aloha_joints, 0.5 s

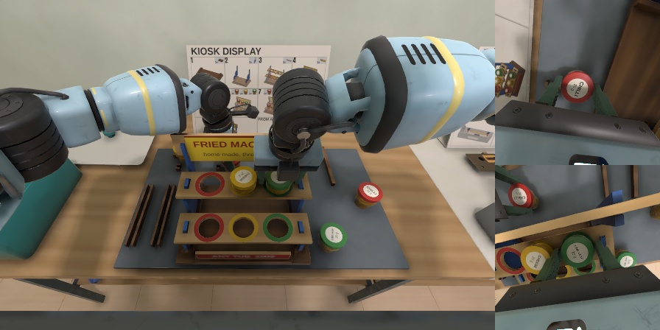R joints 125 25 -101 114 -94 80 -91, 449 -67 152, 19 0 -98, -1 -100 0, 63. L joints 111 15 -101 69 98 -70 -38, 586 46 63, 0 -17 -99, -100 0 0, 55. Torso joints 434. Base. Head 0 50. Camera 176 0 520, 64 0 -77, 0 -100 0
[1.939, 0.256, -1.760, 1.199, 1.709, -1.229, -0.658, 0.50, 2.186, 0.444, -1.768, 1.989, -1.638, 1.392, -1.585, 0.58, 0.434, 0.000, 0.000, 0.000, 0.000, 0.873]

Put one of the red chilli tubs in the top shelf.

[2.034, 0.278, -1.735, 1.256, 1.741, -1.289, -0.472, 0.41, 2.272, 0.480, -1.716, 1.991, -1.529, 1.444, -1.632, 0.58, 0.434, 0.000, 0.000, 0.000, 0.001, 0.873]
